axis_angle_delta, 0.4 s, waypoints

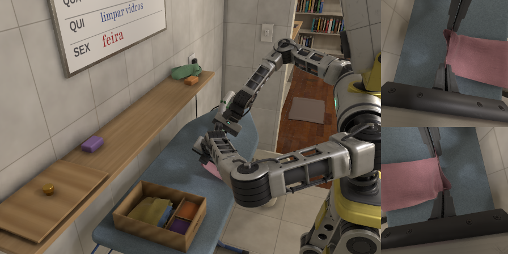R 505 -74 966, 40 46 -79, 90 -5 42, 2. L 511 29 966, 32 -54 -78, -91 6 -42, 2. Base. Camera 236 941 1653, 30 -81 -50, -94 -33 -2

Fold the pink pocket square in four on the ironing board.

right position: 3.7 -0.3 -0.2; rotation: -0.41 -0.40 -0.82 0.2; gripper: 0.3
left position: 3.6 -0.1 -0.1; rotation: -0.05 -0.63 0.77 0.2; gripper: 0.3
